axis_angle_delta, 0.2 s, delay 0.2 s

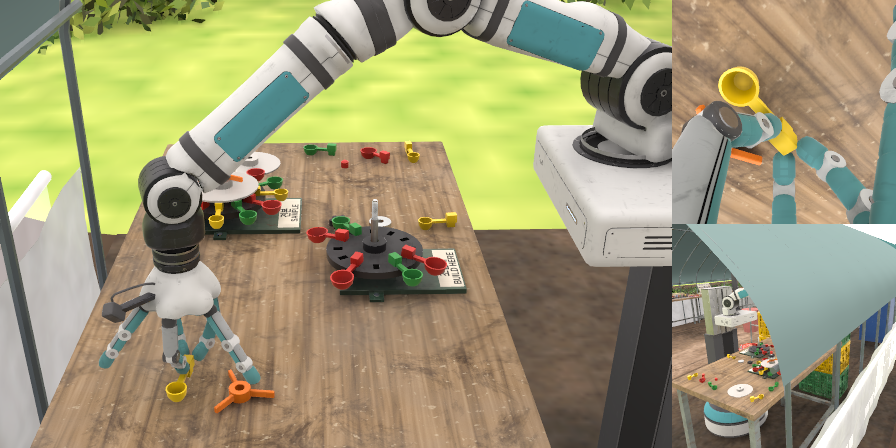R 694 211 49, 0 0 -100, -17 -99 0, 19, tips 0 -17 145, 102 -33 138, 11 14 145, -10 15 146, -102 -34 139. Base. Camera 491 1126 722, 0 -89 -46, -100 1 -1

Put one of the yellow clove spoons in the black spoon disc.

position: -7.9 -7.1 2.8; rotation: -0.06 0.04 1.00 5.6; gripper: 0.3; thumb: 0.0 0.6 -0.3; index: -0.9 0.3 0.5; middle: -0.4 -0.5 -0.3; ring: 0.3 -0.5 -0.3; little: 0.5 0.2 0.3
base: 0.0 0.0 0.0
